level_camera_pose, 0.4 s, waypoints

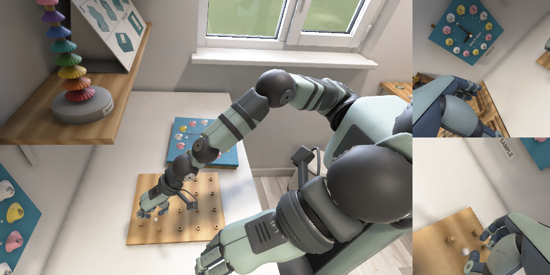R -111 629 340, 1 100 0, -95 1 -30, 10, tips 14 23 91, 14 56 92, 5 36 62, -9 34 56. L 66 338 122, 0 100 0, 98 0 19, 81, tips 13 10 103, 18 -89 104, 3 -89 105, -11 -90 102. Base. Camera 672, 4 67 74, 100 -7 0
R472657335501600500405501470010t500500500i500500500m500500500r500500500 L516585280500600500598500519081t500500500i500500500m500500500r500500500 B500500500

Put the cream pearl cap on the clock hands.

R472659335500600500403500477010t500499500 L516585281500600500598500519081
